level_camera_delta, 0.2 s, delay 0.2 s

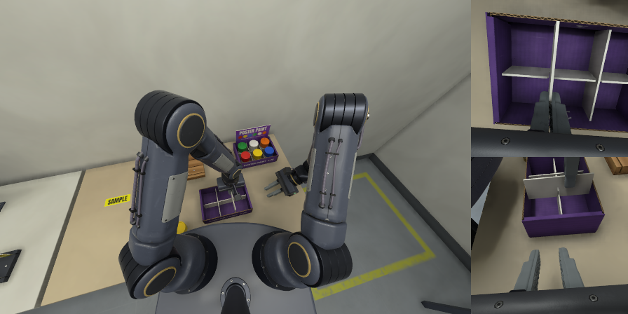R 153 689 283, -73 66 -18, -24 0 97, 24. L -21 702 290, -1 100 0, -97 -1 -24, 2. Base. Head -1 55. Camera 787, 0 82 57, 100 0 0

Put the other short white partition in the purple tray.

R500500500 L500531499500500500498 B500500500
